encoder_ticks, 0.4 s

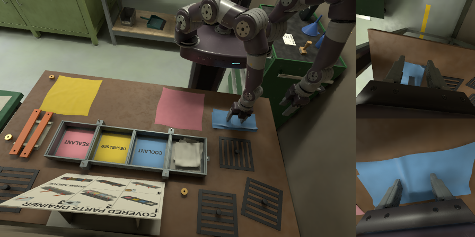R joints -47 51 21 84 0 23 47, 353 120 14, 0 0 -100, 1 100 0, 66. L joints 25 14 30 113 0 23 -115, 343 320 145, 0 0 -100, 100 0 0, 50. Torso joints 798. Base. Camera 890 -208 812, -53 2 -85, -9 99 8
1518,2632,2292,3006,2043,2307,2586,66,2330,2203,2393,3335,2050,2308,741,50,798,0,0,2048

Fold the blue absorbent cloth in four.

1518,2636,2292,3003,2044,2307,2586,58,2330,2203,2393,3335,2050,2308,741,50,798,0,0,2048
